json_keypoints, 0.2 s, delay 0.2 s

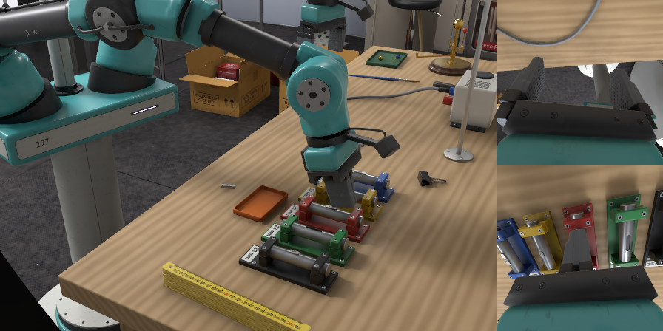R 872 23 60, 28 8 -96, 27 -96 0, 0. L 563 341 182, 0 0 -100, 0 -100 0, 94. Camera 1302 -602 517, -64 61 -47, 70 72 -1
{"right": {"points": [839.1, 13.8, 175.4, 869.5, 32.7, 60.5, 874.9, 13.4, 60.5]}, "left": {"points": [562.5, 340.9, 301.8, 562.6, 283.7, 181.9, 562.7, 397.7, 181.7]}}

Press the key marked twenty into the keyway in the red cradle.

{"right": {"points": [838.9, 13.9, 167.4, 869.5, 32.8, 52.4, 874.9, 13.5, 52.5]}, "left": {"points": [562.6, 340.8, 301.7, 562.7, 283.6, 181.8, 562.7, 397.6, 181.7]}}
